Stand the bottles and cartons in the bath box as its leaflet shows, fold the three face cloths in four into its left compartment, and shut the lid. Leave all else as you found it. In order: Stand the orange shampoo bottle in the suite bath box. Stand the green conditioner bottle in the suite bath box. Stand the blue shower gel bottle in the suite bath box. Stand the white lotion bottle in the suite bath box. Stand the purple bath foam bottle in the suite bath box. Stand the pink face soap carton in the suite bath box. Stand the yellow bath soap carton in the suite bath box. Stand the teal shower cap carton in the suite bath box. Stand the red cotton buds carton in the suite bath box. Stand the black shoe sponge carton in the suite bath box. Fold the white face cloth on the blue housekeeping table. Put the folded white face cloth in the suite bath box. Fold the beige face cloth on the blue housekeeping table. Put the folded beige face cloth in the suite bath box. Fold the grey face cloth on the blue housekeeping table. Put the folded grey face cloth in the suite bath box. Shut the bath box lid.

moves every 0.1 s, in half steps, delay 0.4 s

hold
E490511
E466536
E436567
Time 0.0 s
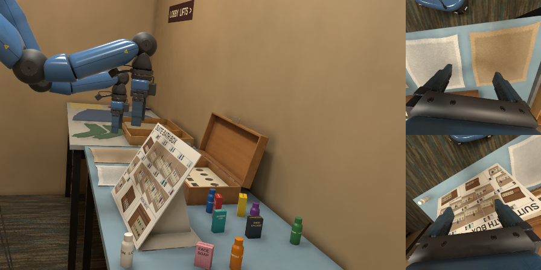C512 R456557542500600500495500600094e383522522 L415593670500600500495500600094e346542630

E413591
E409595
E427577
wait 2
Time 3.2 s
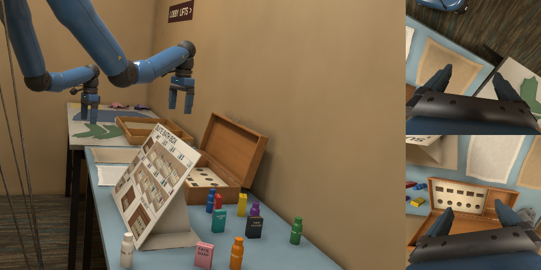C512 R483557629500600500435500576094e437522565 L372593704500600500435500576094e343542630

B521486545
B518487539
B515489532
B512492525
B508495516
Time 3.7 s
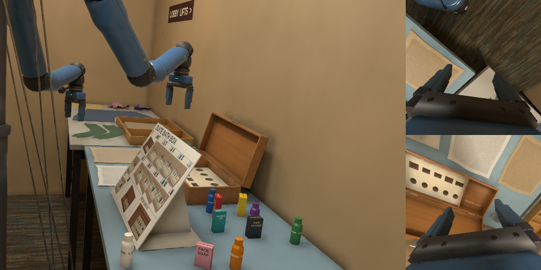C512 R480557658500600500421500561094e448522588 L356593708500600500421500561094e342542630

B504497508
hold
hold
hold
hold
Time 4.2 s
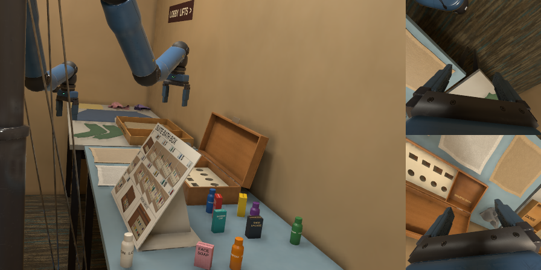C512 R475557673500600500414500551094e452522600 L346593709500600500414500551094e342542630

hold
hold
E494491
E481468
E463437
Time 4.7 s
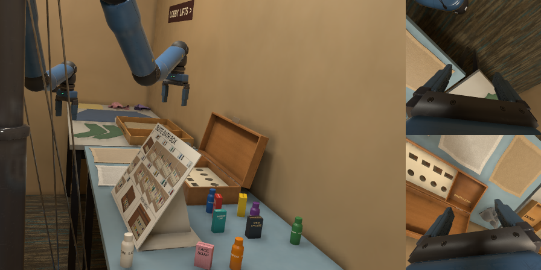C512 R475557673500600500414500551094e452522600 L346593709500600500414500551094e342542629

E451415
E449412
E461432
hold
hold
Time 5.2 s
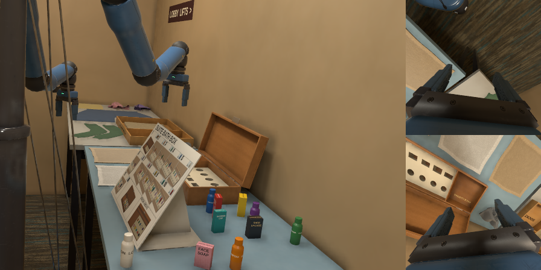C512 R475557673500600500414500551094e452522600 L346593709500600500414500551094e342542630

hold
hold
hold
hold
hold
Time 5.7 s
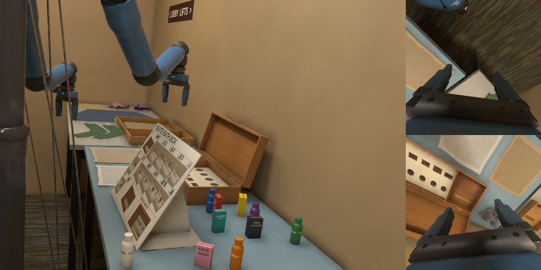C512 R475557673500600500414500551094e452522600 L346593709500600500414500551094e342542630

R511506487500504500500
R523514470500508500500
R538522450500512500500
R550528435500516500500
R557534427500518500500
R558534425500518500500
R557534427500518500500
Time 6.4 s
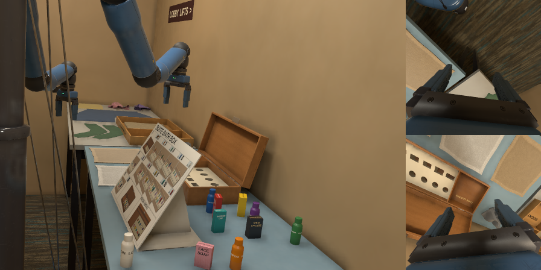C512 R477558671500600500415500553094e453524598 L346593709500600500414500551094e342542630

R556534429500518500500
R556534429500518500500
R556532429498518499500
R557534427498520499500
R558534425501520498500
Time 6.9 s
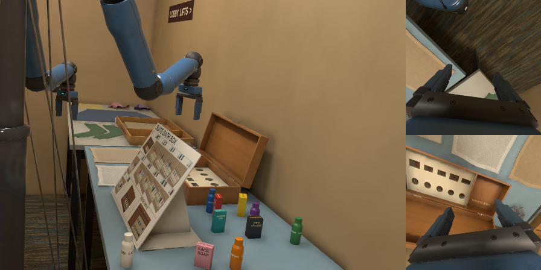C512 R493567651500600500426500567094e457533584 L346593709500600500414500551094e342542630

R557534427501518498500
R553532434500516500500
R541524449500512500500
R527516465498510499500
R513508481
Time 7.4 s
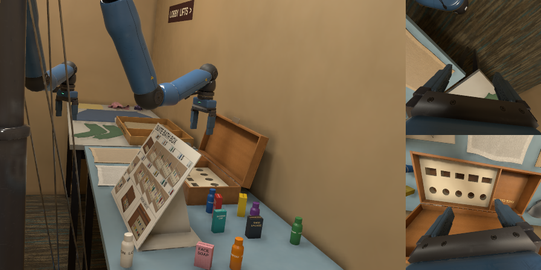C512 R507576633500600500438500578094e459539571 L346593709500600500414500551094e342542630

hold
hold
hold
hold
hold
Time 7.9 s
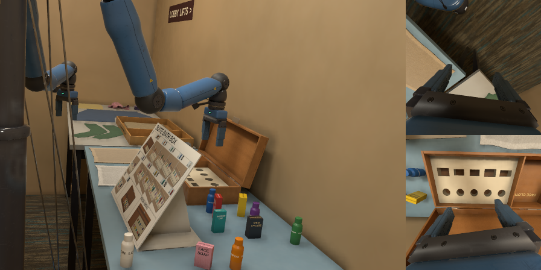C512 R518583618500600500448500586094e461540565 L346593709500600500414500551094e342542630

R508500484500502500500
R514500465500506500500
R519502445500510500500
R525502428500514500500
R531502417500516500500
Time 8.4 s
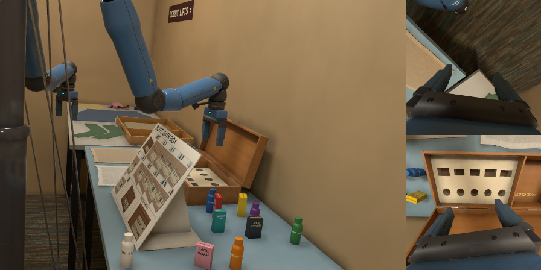C512 R518583618500600500448500586094e461540565 L346593709500600500414500551094e342542630

R532502414500516500500
R531502416500516500500
R531504417500516500500
R531504416500514500500
R532502414498514499500
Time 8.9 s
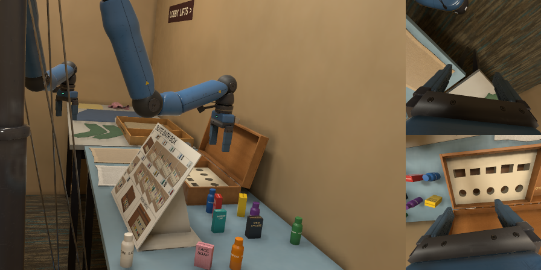C512 R525583600500600500459500591094e460543558 L346593709500600500414500551094e342542630

R529502415498516499500
R529502417500516500500
R531502416501516498500
R532502414499516497500
R531504417498516499500
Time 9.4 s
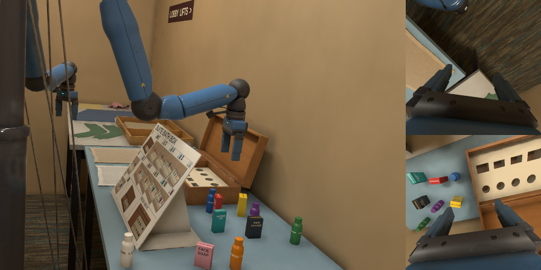C512 R534584576500600500473500596094e461544549 L346593709500600500414500551094e342542630

R528504425500514500500
R522500442500510500500
R514500458498508499500
R507500479
R502500494
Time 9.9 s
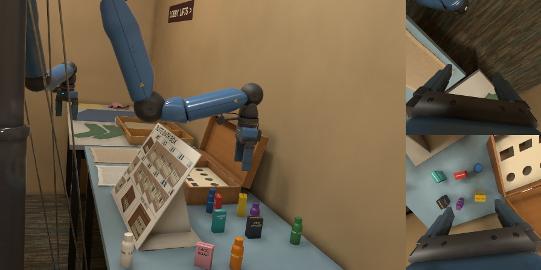C512 R543585553500600501488499599094e464543543 L346593709500600500414500551094e342542630

hold
hold
R498500482499504502496
R497504459501508503489
R495508435501514503500
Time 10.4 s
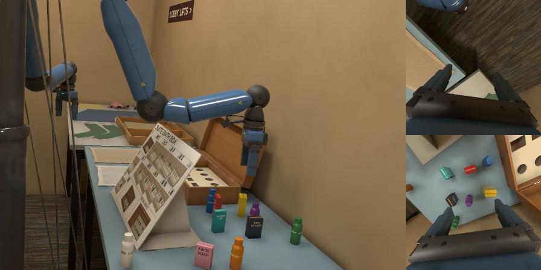C512 R545586545500600500493500600094e467542540 L346593709500600500414500551094e342542630

R493510417501518504490
R492508406501520504500
R491508404501522504492
R491510404498522506500
R493510404498520506493
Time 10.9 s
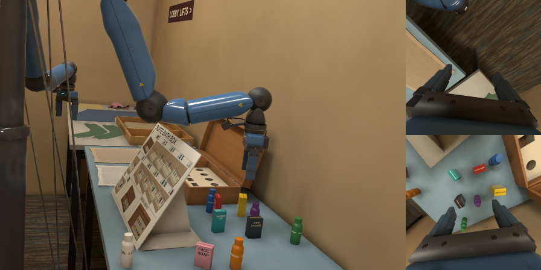C512 R545587535498600501501499600076e467542537 L346593709500600500414500551094e342542630

R492510408501520504500
R492510408501520504492
R492510408499520504500
R492512408499520504496
R488522418501516504500
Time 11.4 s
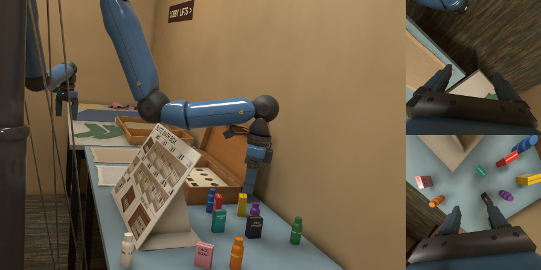C512 R543589511494600502519499598059e469541529 L346593709500600500414500551094e342542630

R486530430501514504500
R484540444499512502500
R482546456499508502500
R484540467499504502500
R489528477500502500497
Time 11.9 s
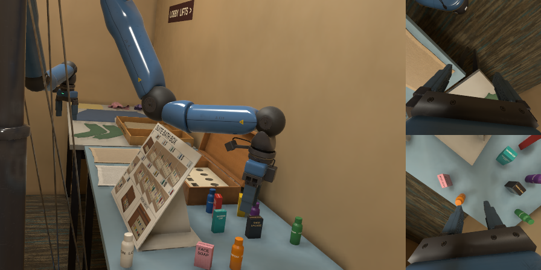C512 R539595484490599505538499593047e473537518 L346593709500600500414500551094e342542630

R493514489500502500497
hold
hold
R500500500500500500497
R500500500
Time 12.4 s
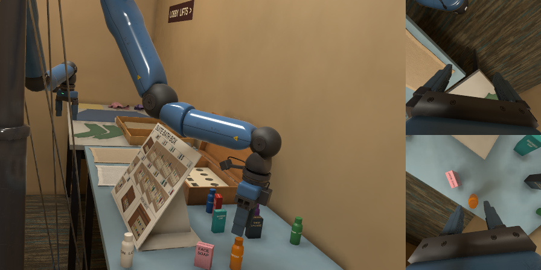C512 R536605474489599506543500590047e475534512 L346593709500600500414500551094e342542630

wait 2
R500508500
R500518500
R500528500
R500534500498500499500
R499530497
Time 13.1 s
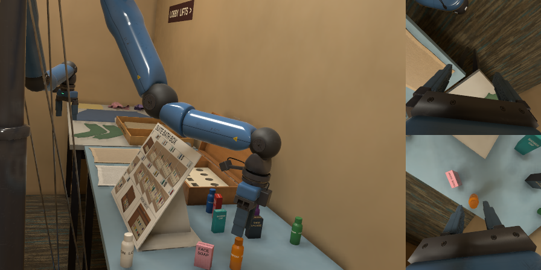C512 R536605474489599506544500590044e475534512 L346593709500600500414500551094e342542630

R499522497
R500510500
hold
R500500500
hold
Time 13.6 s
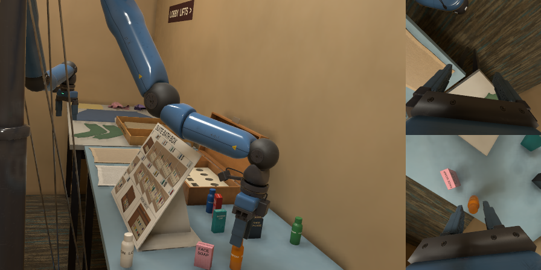C512 R535612474489599505544500590044e476533511 L346593709500600500414500551094e342542630

R500500500500500500497
R500500500500500500496
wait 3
R500498500500500500497
hold
R498500499500500500497
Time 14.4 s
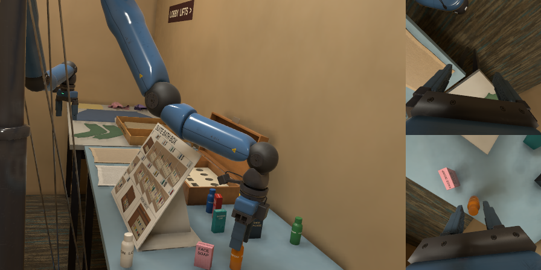C512 R536614474489599505544501590043e476533511 L346593709500600500414500551094e342542630

hold
R500500500500500500497
hold
R500498500500500500497
hold
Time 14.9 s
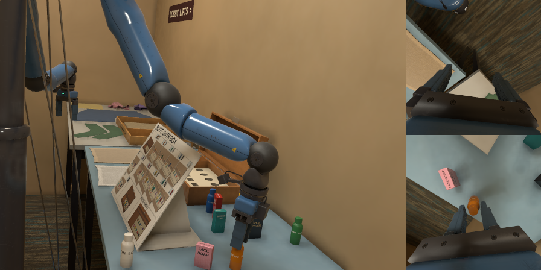C512 R535614474489599505544501590034e476533511 L346593709500600500414500551094e342542630

R500500500500500500497
hold
R500500500500500500497
hold
R500500500500500500497
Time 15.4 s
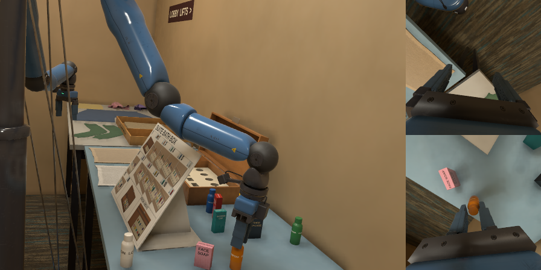C512 R535614474489599505544501590028e476533511 L346593709500600500414500551094e342542630

hold
R500500500500500500497
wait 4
R500484500
R500468500
R498448499
R498432499
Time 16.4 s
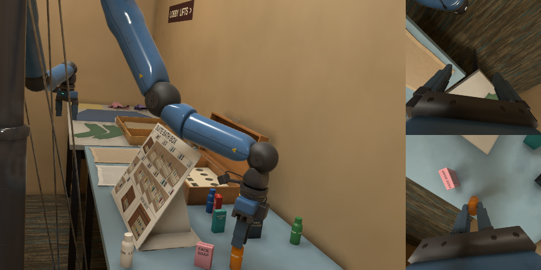C512 R535614474489599505544501590020e476533511 L346593709500600500414500551094e342542630

R500424500
R501428504
R502436518
R505448535502498501500
R509466560500496500500
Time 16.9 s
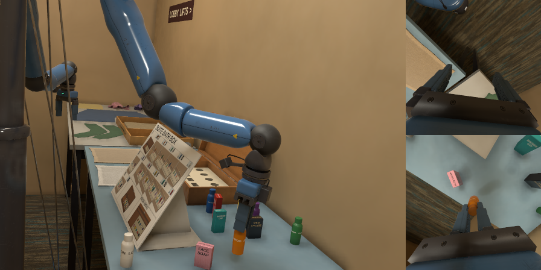C512 R535601474489599505544501590020e474535512 L346593709500600500414500551094e342542630

R510482582500496500500
R510488594502496501500
R510490599502496501500
R510492599500496500500
R512492595500496500500
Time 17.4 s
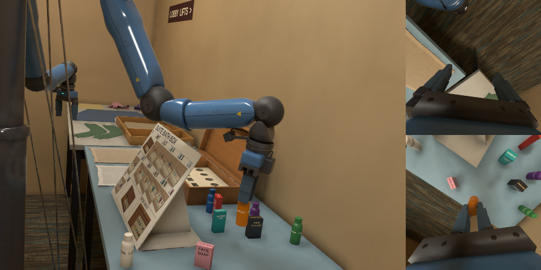C512 R537587484489599504542501591020e473537516 L346593709500600500414500551094e342542629

R512490595502496501500
R510490599502496501500
R508492598500496500500
R505494595500496500500
R495500595503496499500
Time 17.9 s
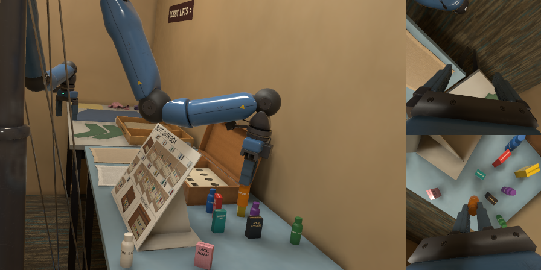C512 R540584508489599504539501592020e470540527 L346593709500600500414500551094e342542630

R486502597503496499500
R485502573
R491500533
hold
hold
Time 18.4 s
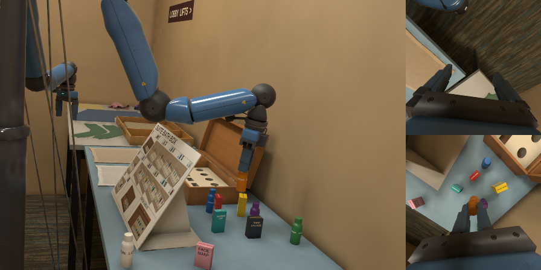C512 R540583538489599504535500594020e469541536 L346593709500600500414500551094e342542629

hold
hold
R498504518500498500500
R497508539500496500500
R493514563500494500500
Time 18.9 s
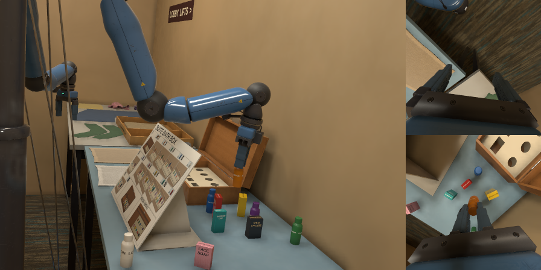C512 R539583545489599504534500594020e467542539 L346593709500600500414500551094e342542630

R491518581500492500500
R486518588500492500500
R484516588500494500500
R478514588500496500500
R471510590500496500500
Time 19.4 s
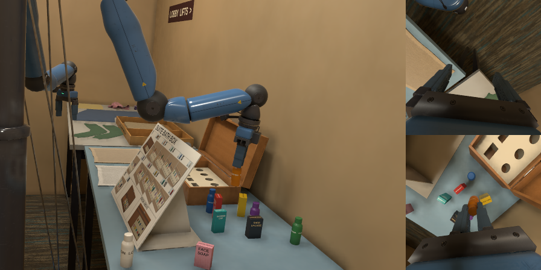C512 R538585553489599504531500595020e467542542 L346593709500600500414500551094e342542630

R467508590
R467508590
R469508591502498501500
R469508591
R470506587500498500500
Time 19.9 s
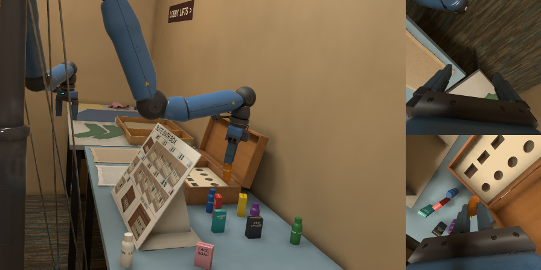C512 R532590581489599502526501597020e465542550 L346593709500600500414500551094e342542630

R471506583500498500500
R473506584
R474506582
R476504583
R476504583
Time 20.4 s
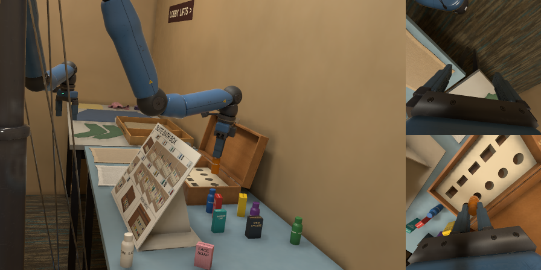C512 R523592605488599501524501597020e464541559 L346593709500600500414500551094e342542630

R476504583
R476504581
R478504577
R479508567
R485518550
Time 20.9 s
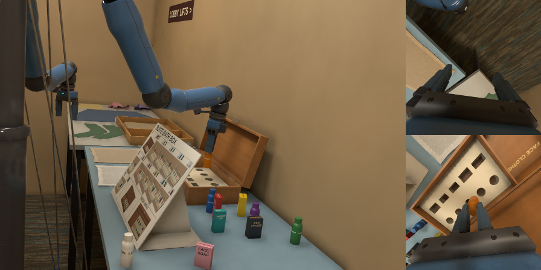C512 R516594629488599501524501597020e466536570 L346593709500600500414500551094e342542629

R491528533
R495528515
R499522504
R500512500
hold
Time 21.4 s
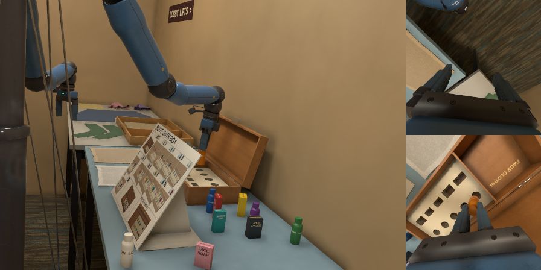C512 R511598647488599501524501597020e468529583 L346593709500600500414500551094e342542630

hold
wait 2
R501504498
R501508498
R500514500
R500518500
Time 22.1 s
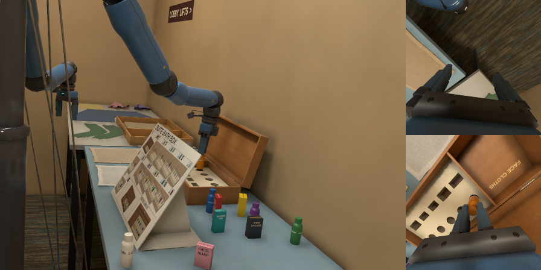C512 R510602648488599502524501597020e469527585 L346593709500600500414500551094e342542630

R500522500
R500524500
R500522500
R500520500
R501516498
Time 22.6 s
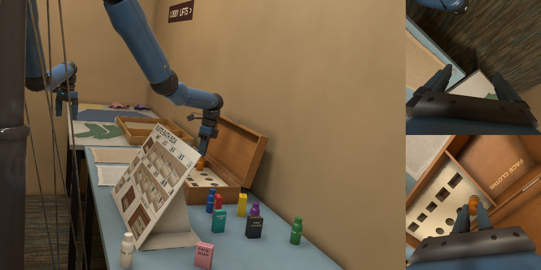C512 R510605648488599502524501597020e470526586 L346593709500600500414500551094e342542630

R500510500502500501500
hold
hold
hold
R499500497500500500520
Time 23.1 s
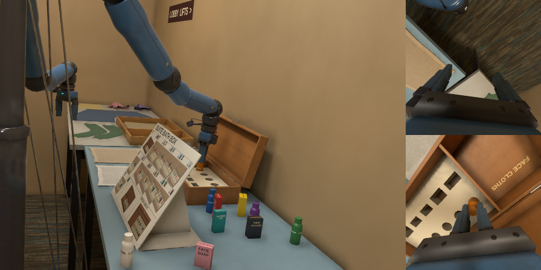C512 R510612648488599502524501597020e471523588 L346593709500600500414500551094e342542630

hold
hold
hold
hold
hold
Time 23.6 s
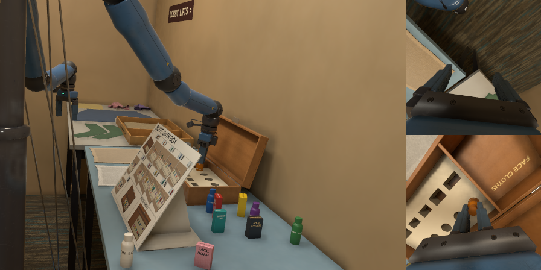C512 R510612648488599503524500597020e472523588 L346593709500600500414500551094e342542630

R500492500
R500480500
R501468496
R503454491498498499500
R510454476499498497500
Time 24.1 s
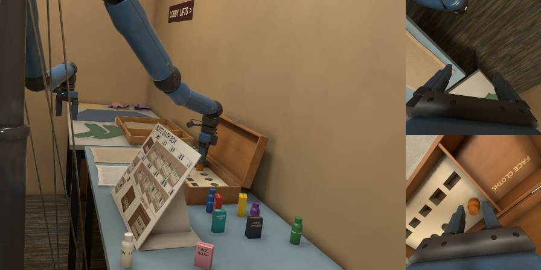C512 R510612648488599503524500597040e472523588 L346593709500600500414500551094e342542630

R519468452499498496500
R527480427499496496500
R535488411498494493500
R537492405498494493503
R536494407498496493500
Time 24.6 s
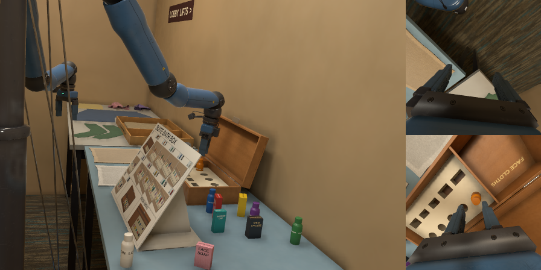C512 R511603646489599502523500597040e469528583 L346593709500600500414500551094e342542630

R536494409498496493500
R536494407498494493500
R538494407498494493500
R538492409496496492500
R536492407497496490500
